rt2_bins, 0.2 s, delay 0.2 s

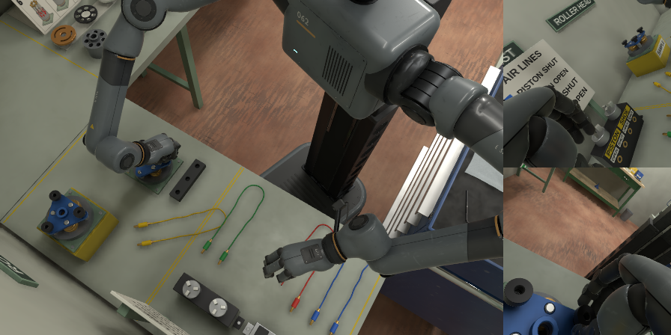R 492 -202 945, 0 -1 -100, -100 -9 0, 20, tips 17 29 123, 25 66 124, 6 66 124, -13 40 59. L 449 262 1070, 37 -9 -93, -84 39 -37, 36, tips 17 -21 124, 26 -73 125, 6 -73 125, -13 -40 67. Camera 597 357 2023, -24 -32 -92, -78 62 -1

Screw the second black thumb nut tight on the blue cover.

0 127 128 128 128 128 47 243 128 128 128 128 128 128 128 127 128 128 128 128 128 128 128 128 128 128 162 128 128 128 128 128 128 128 128 128 128 128 128
